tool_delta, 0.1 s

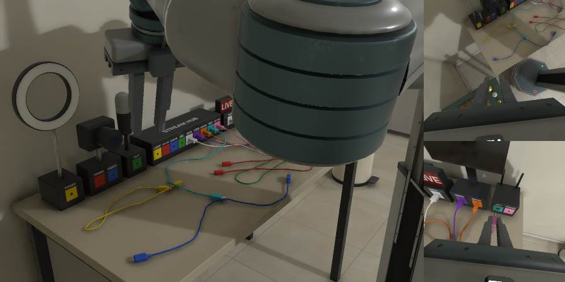R 272 584 1726, -56 74 37, 56 1 83, 13. L -105 263 656, -15 94 30, 89 0 45, 28. Base. Camera 1425, 0 41 91, 100 0 0

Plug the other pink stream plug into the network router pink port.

R498545526492499508487 L500500500 B500500500
